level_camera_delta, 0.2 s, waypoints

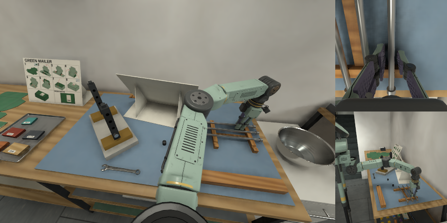R 399 520 486, -10 99 1, 13 0 99, 22. Base. Camera 560, 0 66 75, 100 0 0

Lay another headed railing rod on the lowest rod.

R500500500500499500478 B500500500
